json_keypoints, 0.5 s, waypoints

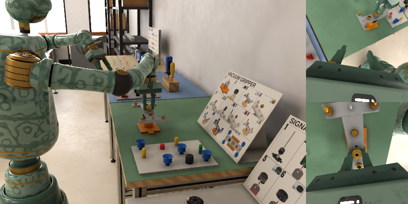R 563 -29 111, 0 3 -100, -100 3 0, 27. L 424 258 238, 44 -46 -77, -72 -70 1, 64. Base. Camera 151 -1218 555, 32 89 -32, 94 -34 0
{"right": {"points": [563.0, -32.6, 231.1, 586.1, -29.5, 111.0, 539.1, -27.9, 111.2]}, "left": {"points": [371.4, 312.9, 330.6, 393.8, 228.6, 238.3, 454.0, 286.9, 237.6]}, "base": [0.0, 0.0, 0.000]}

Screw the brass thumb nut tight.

{"right": {"points": [563.4, -31.7, 230.7, 566.9, -36.9, 110.4, 557.4, -19.3, 111.0]}, "left": {"points": [372.0, 313.1, 330.4, 394.4, 228.7, 238.0, 454.6, 287.0, 237.4]}, "base": [0.0, -0.1, 0.000]}
